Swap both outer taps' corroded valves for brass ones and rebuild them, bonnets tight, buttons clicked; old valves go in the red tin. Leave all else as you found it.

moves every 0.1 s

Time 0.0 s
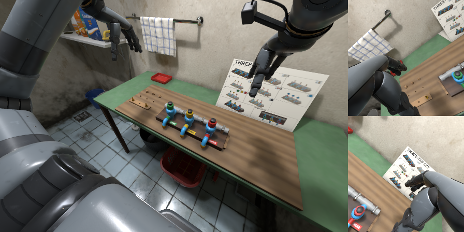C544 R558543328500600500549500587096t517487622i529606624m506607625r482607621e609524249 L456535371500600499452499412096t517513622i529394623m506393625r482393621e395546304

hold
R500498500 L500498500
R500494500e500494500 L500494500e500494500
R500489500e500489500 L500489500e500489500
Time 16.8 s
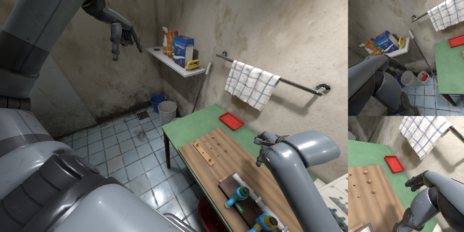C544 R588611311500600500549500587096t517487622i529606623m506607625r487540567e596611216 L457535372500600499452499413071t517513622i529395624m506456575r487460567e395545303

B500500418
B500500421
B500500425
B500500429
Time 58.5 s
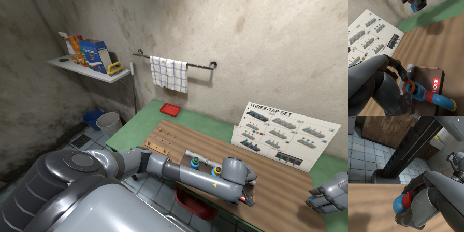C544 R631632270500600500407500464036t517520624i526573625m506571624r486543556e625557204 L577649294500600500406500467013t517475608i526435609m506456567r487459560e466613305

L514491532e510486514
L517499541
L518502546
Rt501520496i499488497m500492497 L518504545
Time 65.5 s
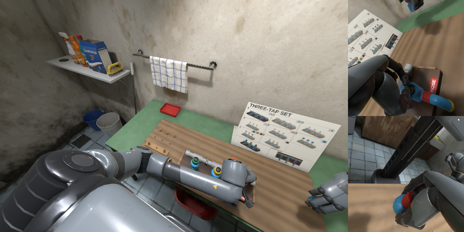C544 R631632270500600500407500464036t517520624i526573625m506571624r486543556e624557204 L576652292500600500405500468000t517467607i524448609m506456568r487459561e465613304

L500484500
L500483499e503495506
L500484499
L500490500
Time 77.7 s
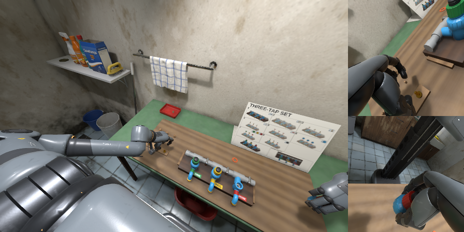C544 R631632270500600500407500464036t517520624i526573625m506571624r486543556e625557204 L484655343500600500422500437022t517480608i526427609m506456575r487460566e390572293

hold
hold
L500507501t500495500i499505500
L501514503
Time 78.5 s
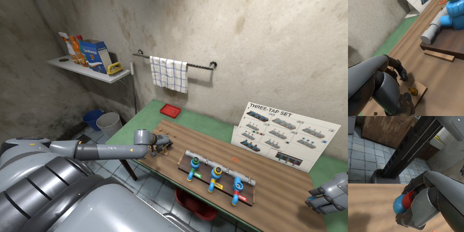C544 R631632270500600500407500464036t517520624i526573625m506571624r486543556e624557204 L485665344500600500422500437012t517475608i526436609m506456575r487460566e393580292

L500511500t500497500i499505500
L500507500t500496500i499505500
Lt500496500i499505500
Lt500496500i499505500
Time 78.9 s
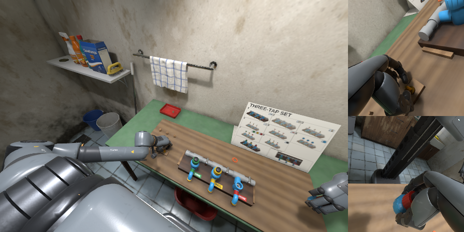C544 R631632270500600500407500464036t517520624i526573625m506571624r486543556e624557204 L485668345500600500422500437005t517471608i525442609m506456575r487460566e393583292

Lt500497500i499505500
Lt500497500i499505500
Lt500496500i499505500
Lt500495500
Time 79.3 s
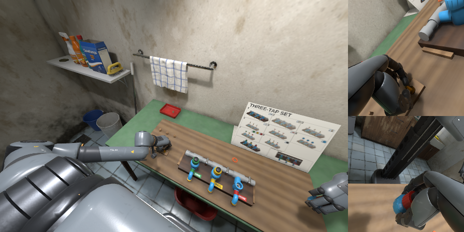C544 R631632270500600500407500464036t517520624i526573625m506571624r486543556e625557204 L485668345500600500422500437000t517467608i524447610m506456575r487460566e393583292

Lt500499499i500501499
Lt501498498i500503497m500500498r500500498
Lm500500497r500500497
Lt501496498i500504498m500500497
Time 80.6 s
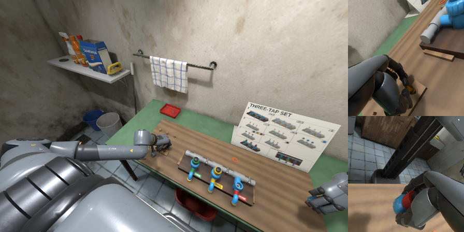C544 R631632270500600500407500464036t517520624i526573625m506571624r486543556e625557204 L485664344500600500422500437000t517467608i524448609m506456567r487459560e392580292

L500483500e497484505
L500485499e498485505
L500490500e499491503
Le500497501
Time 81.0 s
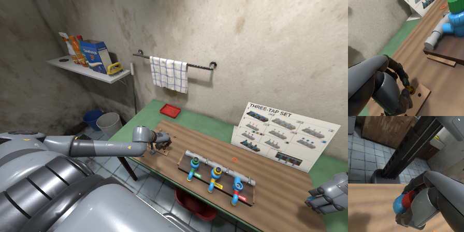C544 R631632270500600500407500464036t517520624i526573625m506571624r486543556e624557204 L485658344500600500422500437000t517466608i524448609m506456567r487459560e391574294

hold
hold
L504489501
L509477502500502500500
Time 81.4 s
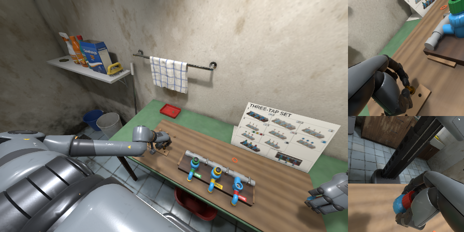C544 R631633270500600500407500464036t517520624i526573625m506571624r486543556e625557204 L486656345500600500422500437000t517466608i524448609m506456567r487459560e391573294

L514465503500503500500
L518458503500503500500
L524456499500504500500
L529460495500505500500
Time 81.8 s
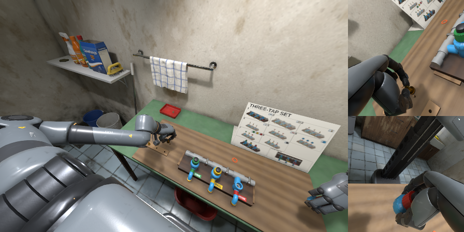C544 R631633270500600500407500464036t517520624i526573625m506571624r486543556e624557204 L493640346500600500419500441000t517466608i524448609m506456567r487459560e393564300

L536469488500505500500
L541479481500504500500
L544489477500504500500
L544496475500504500500
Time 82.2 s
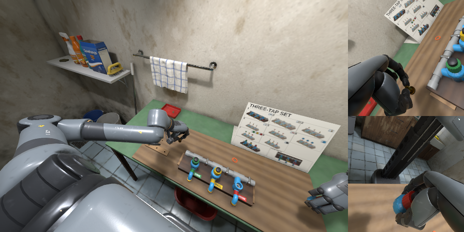C544 R631633270500600500407500464036t517520624i526573625m506571624r486543556e625557204 L510630338500600500415500447000t517466608i524448609m506456567r487459560e401574308

L544499474500504500500
L544499473500504500500
L544500473499503500500
L544500472499503499500
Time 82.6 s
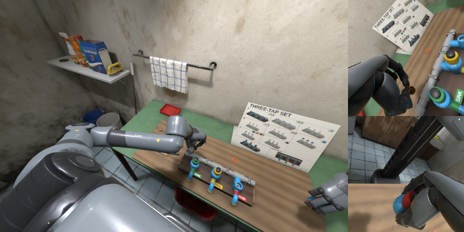C544 R631633270500600500407500464036t517520624i526573625m506571624r486543556e625557204 L527630328500600500413500451000t517466608i524448609m506456567r487459560e418590315

L545499473500504499500
L545499473500504499500
L544500473500504500500e549514509
L544500473500504500500
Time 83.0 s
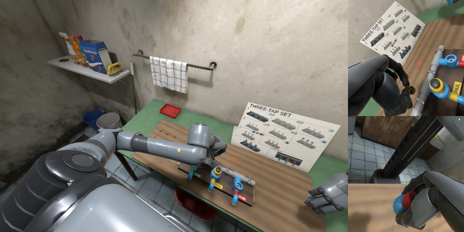C544 R631633270500600500407500464036t517520624i526573625m506571624r486543556e624557204 L549630315500600500410500457000t517466608i524448609m506456567r487459560e439598319

L544499473500504499500
L544499472500504499500
L542502472500504500500
L540506472500504500500
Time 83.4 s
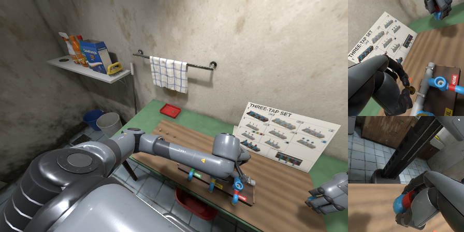C544 R631632270500600500407500464036t517520624i526573625m506571624r486543556e624557204 L568630303499600500407499462000t517466608i524448609m506456567r487459560e460602318

L527519475500504499500
L513530479500503499500
L502530486499503499500
L497521491e495504496
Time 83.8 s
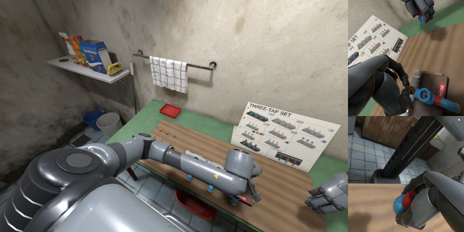C544 R631632270500600500407500464036t517520624i526573625m506571624r486543556e624557204 L576640294499600500406499467000t517466608i524448609m506456567r487459560e467605314

L497511497
hold
hold
hold
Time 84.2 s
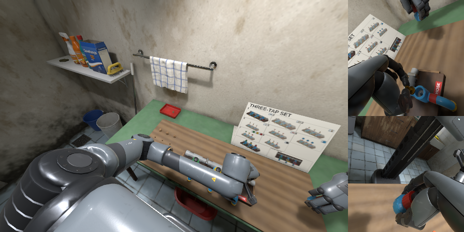C544 R631633270500600500407500464036t517520624i526573625m506571624r486543556e624557204 L575643293500600500405500468000t517466608i524448609m506456567r487459560e466606314

hold
L501506499
L502513499
L503515499
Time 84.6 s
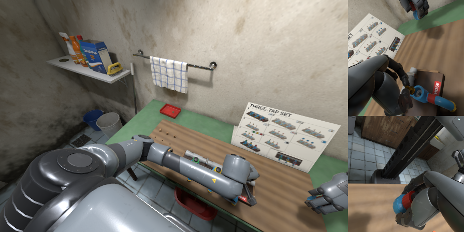C544 R631633270500600500407500464036t517520624i526573625m506571624r486543556e625557204 L576646293500600500405500468000t517466608i524448609m506456567r487459560e467606313

L502515499
L501515500
L500515500
L500512500
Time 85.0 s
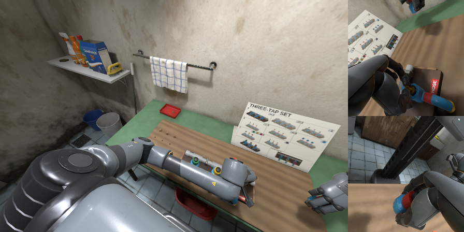C544 R631633270500600500407500464036t517520624i526573625m506571624r486543556e624557204 L576652293500600500405500468000t517466608i524448609m506456567r487459560e466608311

L500509499
hold
L499501500
hold
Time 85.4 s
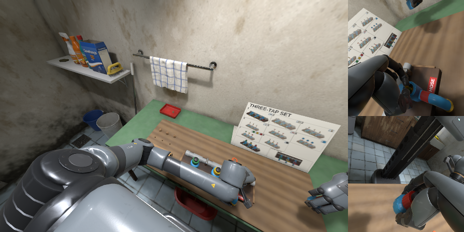C544 R631633270500600500407500464036t517520624i526573625m506571624r486543556e624557204 L576655292500600500405500468000t517466608i524448609m506456567r487459560e466609310

hold
Lt501497499i500503499
Lt500499500i500501500
Lt500501500i500499500
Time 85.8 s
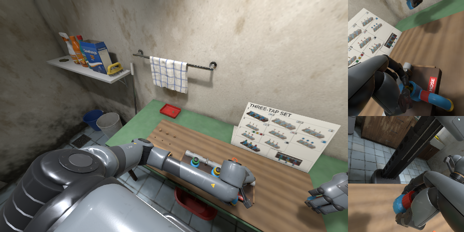C544 R631633270500600500407500464036t517520624i526573625m506571624r486543556e624557204 L576655292500600500405500468000t517467608i524448609m506456567r487459560e466609310

L500499500t500501500
L500493500t500502499i500498499
L500485501t500503500i500497500
L502477508t501506500i501493500m500500501r500500501
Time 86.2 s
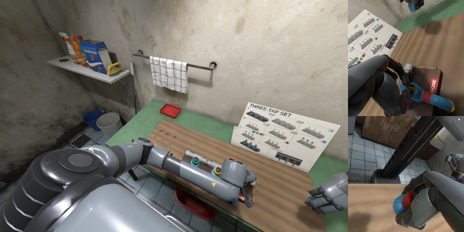C544 R631633270500600500407500464036t517520624i526573625m506571624r486543556e624557204 L576653293500600500405500468001t517468607i525446609m506456567r487459560e466608311

L505473516t500510501i501487500m500500504r500501504
L511481532t500513500i501483500m500500506r500501505e508484515
L517493545t500509500m500500505r500501504
L519499552t501503500m500500504r500500503
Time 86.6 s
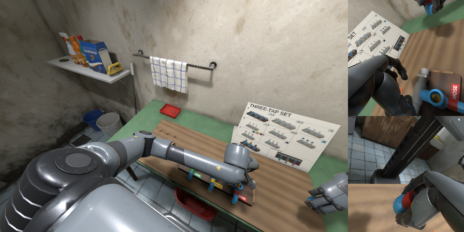C544 R631632270500600500407500464036t517520624i526573625m506571624r486543556e625557204 L581644306500600500405500467022t517482608i526429609m506457573r487460565e470602317

L519501552t500499500
L518507550
L517515546
L512530533
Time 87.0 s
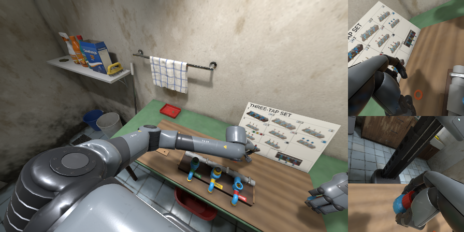C544 R631632270500600500407500464036t517520624i526573625m506571624r486543556e624557204 L589647327499600499405499467022t517481608i526427609m506457575r487460566e476597319

L507542519
L503539508
L500528502
L499515499e501502497
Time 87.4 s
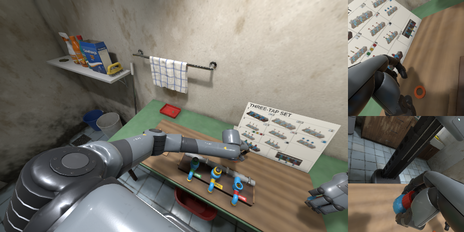C544 R631633270500600500407500464036t517520624i526573625m506571624r486543556e624557204 L591662333500600500405500467022t517480608i526427609m506457575r487460566e480599315

hold
hold
hold
L501509498
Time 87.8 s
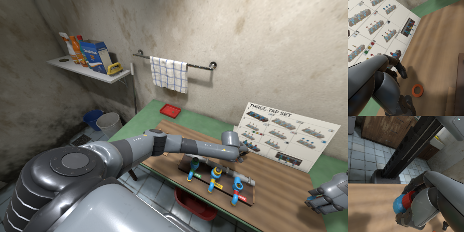C544 R631633270500600500407500464036t517520624i526573625m506571624r486543556e624557204 L591664333500600500405500467022t517480608i526427609m506457575r487460566e480599315

L503517497
L503521497
L501520499
L500516500
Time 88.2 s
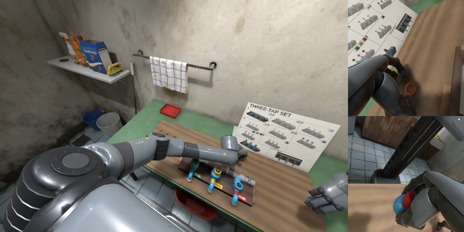C544 R631633270500600500407500464036t517520624i526573625m506571624r486543556e624557204 L592672332500600500405500467022t517480608i526427609m506457575r487460566e483601311

L500509500
L499504500
L499503500
hold
hold
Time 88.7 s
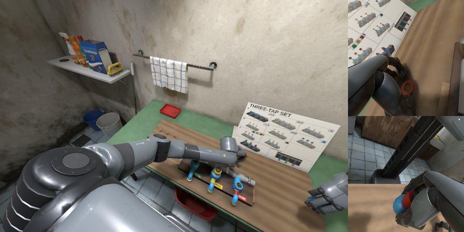C544 R631633270500600500407500464036t517520624i526573625m506571624r486543556e625557204 L593674332500600500405500468022t517480607i526427609m506457575r487460566e484602311

Lt500495500i499505500
Lt500490500i499511500
Lt501498500i500502500
Lt501497499i500501499m500500497r500500497
Lt501498499i500500499
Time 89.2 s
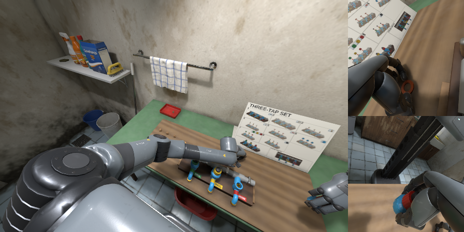C544 R631633270500600500407500464036t517520624i526573625m506571624r486543556e625557204 L592674332500600500405500468014t517475607i526432608m506457574r487460566e484602311

Lt500498500m500500497r500500497
Lm500500497r500500497
Lt500498500i500502500m500500497r500500497
Lt500498500m500500497
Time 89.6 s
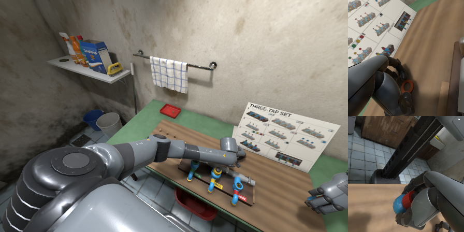C544 R631633270500600500407500464036t517520624i526573625m506571624r486543556e625557204 L592674332500600500405500468013t517474606i526433608m506456570r487460562e484602311

Lm500500497r500499498
hold
Lt501498500i500502500
L500501500
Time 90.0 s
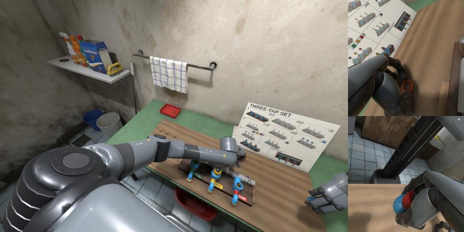C544 R631633270500600500407500464036t517520624i526573625m506571624r486543556e625557204 L592674332500600500405500468012t517474607i526433608m506456567r487459560e484602311

L500495500
L500486501
L499472501t500497499i500502499m500499500
L499460499
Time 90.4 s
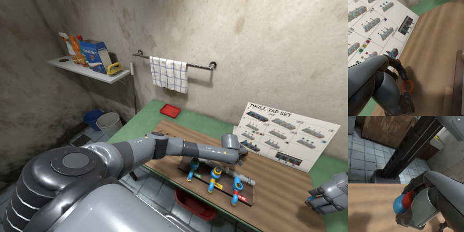C544 R631633270500600500407500464036t517520624i526573625m506571624r486543556e624557204 L592666332500600500405500467012t517474607i526434608m506456567r487459560e481601313

L497453494e489488517
L494452486i500503499
L487463472t500497500
L482476460
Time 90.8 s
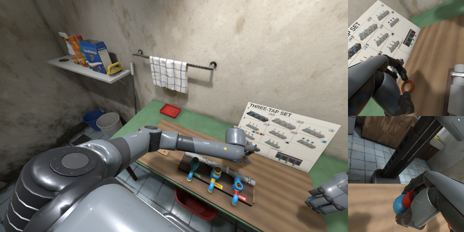C544 R631632270500600500407500464036t517520624i526573625m506571624r486543556e624557204 L588648323501600500405501467012t517473607i526434608m506455567r487459560e475598318

L479489453
L478498450
L478503450e486513491
L480503453
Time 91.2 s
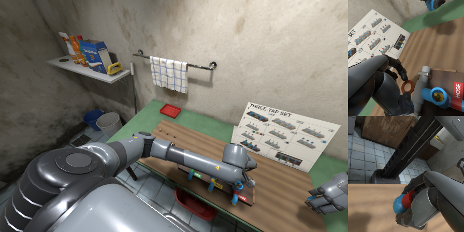C544 R631632270500600500407500464036t517520624i526573625m506571624r486543556e625557204 L579647302501600500405501467012t517473608i526434608m506455567r487459560e468604315

L484502464
L489502474
L494501487
hold
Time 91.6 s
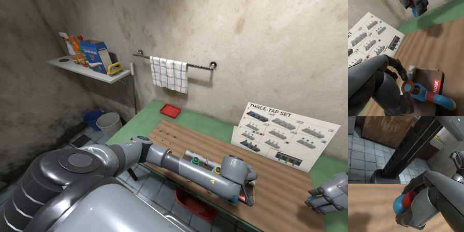C544 R631633270500600500407500464036t517520624i526573625m506571624r486543556e625557204 L575647293500600500405500467012t517473608i526434608m506455567r487459560e465607312

L500500500
hold
L500500499
L501505498
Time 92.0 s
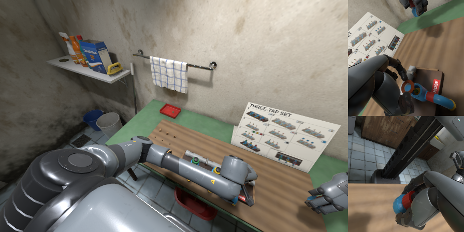C544 R631633270500600500407500464036t517520624i526573625m506571624r486543556e624557204 L575648293500600500405500468012t517473608i526434608m506455567r487459560e465607312

L501511497
L501514498
L500514499
L500511499
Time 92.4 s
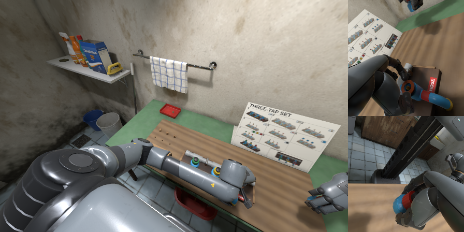C544 R631633270500600500407500464036t517520624i526573625m506571624r486543556e624557204 L575654292500600500405500468012t517473608i526434608m506455567r487459560e465609310

L500508500
hold
hold
hold
Lt501498499i500501500
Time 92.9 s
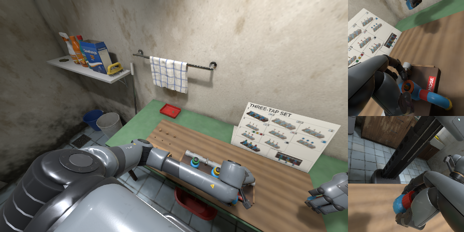C544 R631633270500600500407500464036t517520624i526573625m506571624r486543556e624557204 L576655292500600500405500468012t517473608i526434608m506455567r487459560e465609310

Lt501500500i500501500
Lt500501500i500499500
L500499500t499502500i500498500
L500494500t499503500i500497500
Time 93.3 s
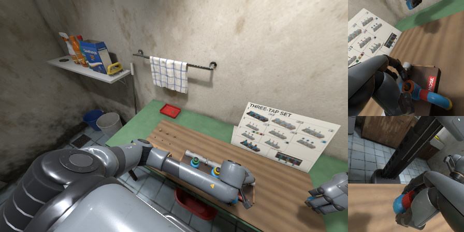C544 R631633270500600500407500464036t517520624i526573625m506571624r486543556e624557204 L576655292500600500405500468013t517474608i526433609m506455567r487459560e465609310

L500488500t500506501i501495500m500501503r500501503
L501480502501499500500t500505500i500495500m500501505r500501505
L501472506m500500506r500501505e505491509
L499462511500499500500m500500505r500500504e503487514
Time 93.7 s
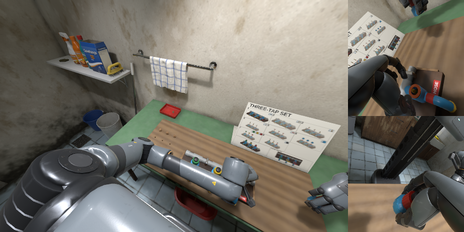C544 R631633270500600500407500464036t517520624i526573625m506571624r486543556e624557204 L576647293500600500406500467021t517479608i526427609m506456572r487460564e467607312

R498499501 L493457517500498500500t501501500
R489500504500496500500 L479467524500498500500
R478500508500492500500 L465481529500498500500
R465501512500488500500 L456492531500498501500
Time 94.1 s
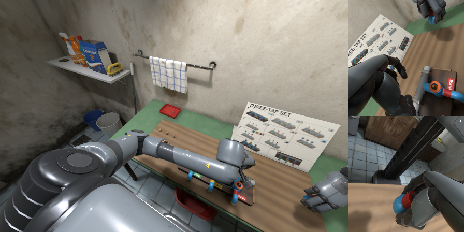C544 R627633271500600500409500459036t517520624i526573625m506571624r486543556e624558205 L568633303501600500407501464022t517480608i526427609m506456575r487460566e458602318

R457501516500485500500 L453497531500498501500
R455502517499483500500 L453500530500498500500e448487503
R455502516499483500500 L454500530500498500500e448483501
R455503516500483500500 L455500530e449480497
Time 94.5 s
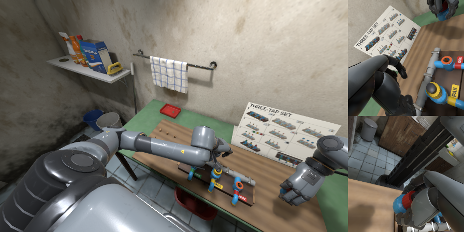C544 R608633278500600499421500438036t517520624i526573625m506571624r486543556e624562213 L548632316501600500408501461022t518480608i526427609m506456575r487460566e436597319

R455502516501483500500 L455500530500498501500e451477494
R454502516500483500500 L454500530
R454502515500483500500 L454500529500498500500
R456502516500484500500e491510532 L455500529
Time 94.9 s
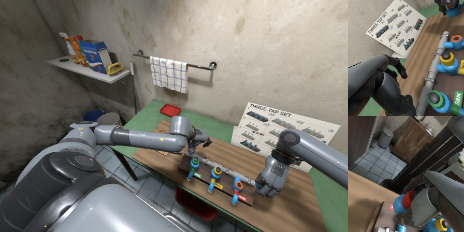C544 R589635285500600500440500420036t517520624i526573625m506571624r486543556e622569225 L528632329500600500409500459022t518480608i526427609m506456575r487460566e415586315

R460503514500485500500 L459499527500499501500
R471507510500487500500 L468499521500499501500
R484511506500490501500 L478500514
R495508502 L490500507
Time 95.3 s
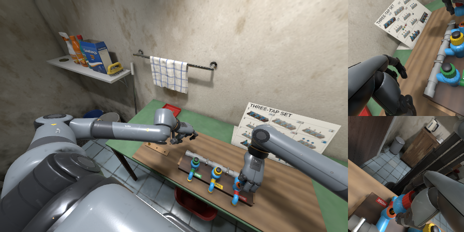C544 R576638290500600500457500410036t517520624i526573625m506571624r486543556e618573236 L514632338500600500409500458022t518480608i526427609m506456575r487460566e404574311

R499503500501499500500
hold
hold
L499500500
